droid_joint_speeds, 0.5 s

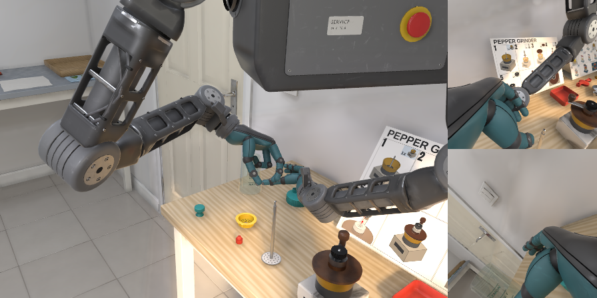R joints -27 0 -25 82 46 34 34, 378 -50 89, 76 61 -24, 63 -78 1, 96, tips 15 -12 123, 21 106 124, 4 106 125, -13 107 122. L joints -6 36 -37 122 72 -79 -26, 172 51 200, -60 -10 -79, -15 99 0, 28, tips 15 -25 125, 23 -68 125, 6 -68 125, -10 -40 66. Torso joints 619. Base. Camera -594 312 635, 89 -19 -41, -20 -98 1

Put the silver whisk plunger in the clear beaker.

[0.00, 0.00, 0.00, 0.00, 0.00, 0.00, 0.00, 0.00, 0.000, 0.000, 0.000, 0.000, 0.000, 0.000, 0.000, 0.000, 0.000, 0.000, 0.000, 0.000, -0.11, 0.00, -0.07, -0.06, -0.10, 0.13, -0.09, 0.71, 0.000, 0.000, 0.000, 0.000, 0.000, 0.000, 0.000, 0.000, 0.000, 0.000, 0.000, 0.000, 0.000, 0.000, 0.000, 0.000]
